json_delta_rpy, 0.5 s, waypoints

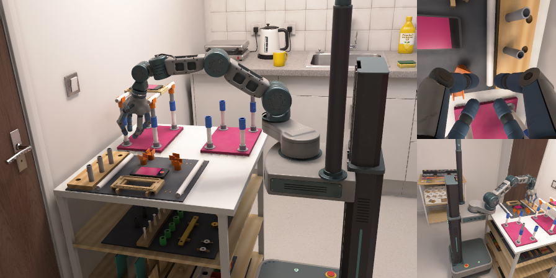R 739 -15 957, 29 1 -96, 69 -69 20, 38, tips 0 -28 158, 29 0 158, 0 28 158, -29 0 157. Base. Camera -64 1465 1578, 28 -88 -38, -96 -28 -6

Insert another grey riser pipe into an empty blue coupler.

{"arm": {"position": {"x": 82.1, "y": 44.9, "z": -18.7}, "rotation": {"roll": -0.3, "pitch": -1.4, "yaw": 0.8}, "thumb": {"thumb_x": 0.0, "thumb_y": 0.1, "thumb_z": 0.0}, "index": {"index_x": -0.1, "index_y": 0.0, "index_z": 0.0}, "middle": {"middle_x": 0.0, "middle_y": -0.1, "middle_z": 0.0}, "ring": {"ring_x": 0.1, "ring_y": 0.0, "ring_z": 0.1}}}
